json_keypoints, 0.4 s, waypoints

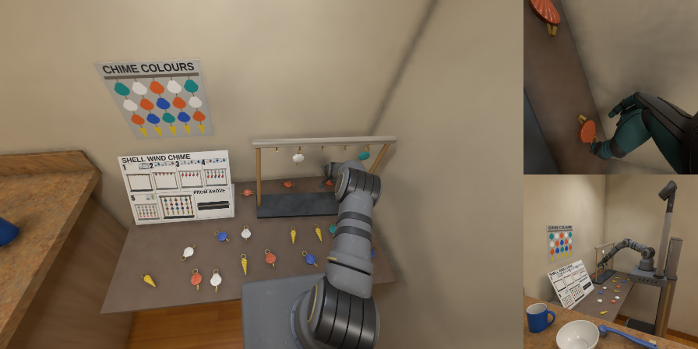R 634 -253 53, 6 -41 -91, 99 15 0, 33, tips 13 8 104, 13 70 105, 5 36 62. Base. Head -7 49. Camera 18 149 818, 66 -8 -75, -12 -99 0
{"arm": {"points": [626.1, -203.1, 161.9, 607.5, -256.6, 52.8, 659.8, -248.9, 52.9], "thumb": [12.7, 7.7, 104.3], "index": [13.1, 70.0, 105.2], "middle": [5.2, 36.3, 62.1]}, "base": [0.0, 0.0, 0.000], "head": [-0.118, 0.848]}

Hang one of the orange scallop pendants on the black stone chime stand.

{"arm": {"points": [628.2, -212.4, 120.8, 610.0, -265.9, 11.7, 662.1, -257.8, 11.8], "index": [13.2, 70.1, 105.2], "middle": [5.2, 36.3, 62.2]}}
